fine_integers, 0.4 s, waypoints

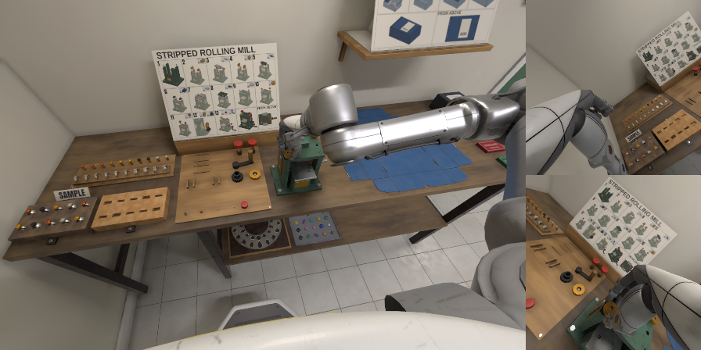R 536 -154 175, -1 -1 -100, 97 23 -1, 18, tips 16 33 135, 27 68 136, 6 66 135, -11 46 60. L 435 516 445, 0 0 -100, -100 0 0, 104, tips 9 10 133, 25 -112 135, 6 -113 135, -11 -113 131. Base. Head -9 51. Camera 129 -12 602, 61 -10 -78, -16 -99 0
53580,-15365,17478,-19518,-24579,217,1833,1554,3252,13464,2682,6822,13643,577,6588,13532,-1127,4643,5998,43479,51578,44545,22198,-22194,-4,10370,877,990,13309,2491,-11247,13484,647,-11255,13531,-1138,-11330,13127,0,0,0,-1576,8965

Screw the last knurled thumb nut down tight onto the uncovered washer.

53516,-15373,17464,-7715,-30406,68,2701,1453,2740,13359,2575,7408,13539,564,7247,13445,-1127,4544,6098,43500,51631,44543,22210,-22202,-2,10370,877,990,13309,2491,-11247,13484,647,-11255,13531,-1140,-11330,13127,-11,-1,-3,-1522,8935
